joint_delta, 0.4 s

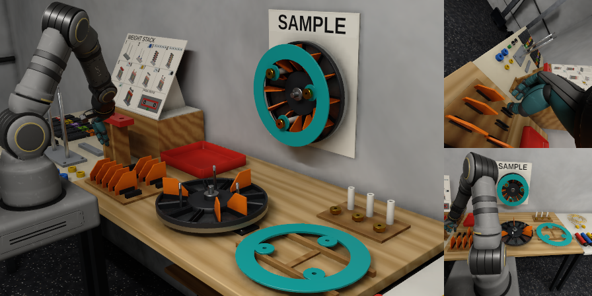R joints 4 27 39 117 32 13 -87, 406 287 931, 19 -3 -98, 15 99 0, 16, tips 13 25 104, 18 54 106, 4 54 106. Torso joints 576. Base. Camera -351 -1185 1430, 61 73 -31, 76 -65 -4

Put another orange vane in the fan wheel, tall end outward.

R482604515468451444437501t500500500i500499500m500500500 B500500500
